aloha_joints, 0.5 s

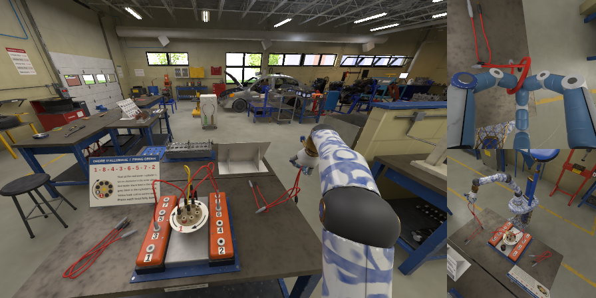R joints -6 26 -16 67 10 58 97, 687 -41 348, 49 -3 -87, -25 -96 -11, 5, tips 0 -15 132, 8 6 132, -6 4 131. Torso joints 557. Base. Camera 29 174 752, 86 22 -46, 25 -97 0
[-0.105, 0.461, -0.272, 1.164, 0.168, 1.018, 1.690, 0.04, 0.000, -0.015, 0.132, 0.008, 0.006, 0.132, -0.006, 0.004, 0.131, 0.557, 0.000, 0.000, 0.000]

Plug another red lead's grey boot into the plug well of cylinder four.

[-0.115, 0.437, -0.276, 1.155, 0.164, 0.970, 1.698, 0.00, 0.000, -0.011, 0.130, 0.006, 0.003, 0.130, -0.003, 0.002, 0.129, 0.558, 0.000, 0.000, 0.000]
